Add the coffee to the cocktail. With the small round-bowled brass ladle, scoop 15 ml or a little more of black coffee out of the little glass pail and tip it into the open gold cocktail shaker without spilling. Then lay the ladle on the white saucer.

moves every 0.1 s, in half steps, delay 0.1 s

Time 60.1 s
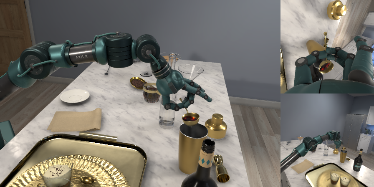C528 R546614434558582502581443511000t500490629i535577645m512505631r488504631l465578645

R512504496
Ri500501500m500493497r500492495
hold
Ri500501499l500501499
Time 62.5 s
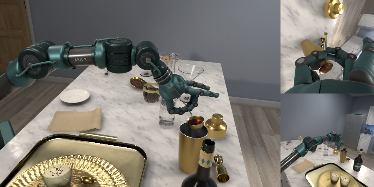C528 R548615433565576505575435515000t500490629i535594636m512505631r488504630l465598633

R503508499508500476500
R503510499510500473500
R502508501509500470500
R500508500509500470500
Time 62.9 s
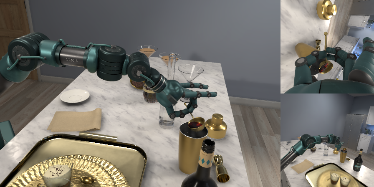C528 R549617433578562509562422511000t500490629i535594636m512505631r488504630l465598633

R498504499510500469500
R499504497512500470500
R498502499510500469500
R499502502511500467500
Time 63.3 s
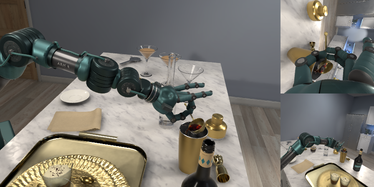C528 R549617433588546512546411505000t500490629i535594636m512505631r488504630l465598633

R497502501511500467500
R497502498511500467500
R497500498511500467500
R497500498511500467500
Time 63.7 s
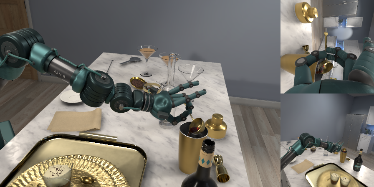C528 R548617433597521515521402498000t500490629i535594636m512505631r488504630l465598633

R497498501511500467500
R496500500511500467500
R497500498511500467500
R497500498510500469500
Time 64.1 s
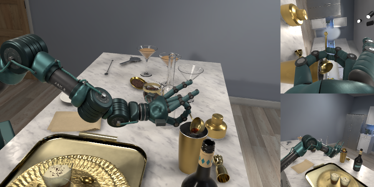C528 R547617433599500515502400491000t500490629i535594636m512505631r488504630l465598633

R498500499510500473500
R497500501508500476500
R498500499507500481500
R498502499504500486500
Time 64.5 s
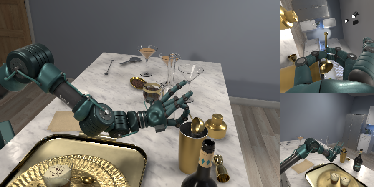C528 R547616433597480514482403484000t500490629i535594636m512505631r488504630l465598633

hold
hold
hold
hold
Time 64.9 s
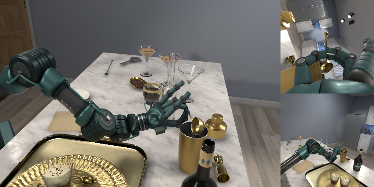C528 R547616433596477514479404484000t500490629i535594636m512505631r488504630l465598633

R500498500501498503500i500501500r500499500l500499501
R500498500499498506500
R500494500497498512500
R500494500493498519500l500500499
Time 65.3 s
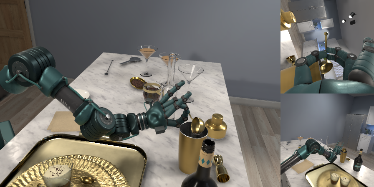C528 R547616433597481515484403484000t500490629i535595635m512505631r488504631l465597634

R500488500492498524500
R500488500491498530500
R499488502490498531500
R500488500489496533500
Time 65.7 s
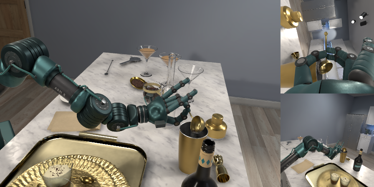C528 R547614433598500517502401490000t500490629i535595636m512505631r488504631l465594637

R500490500490496534500
R501488498490498534500
R502488501490498534500
R502486501490496531500
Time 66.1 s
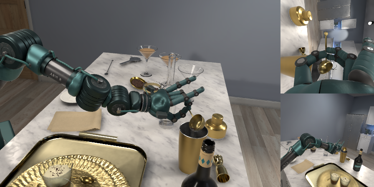C528 R547612433595525519526403496000t500490629i535595636m512505631r488504631l465593637

R501490503490496531500
R500490500491498530500
R502490501493498526500
R501494498494498520500
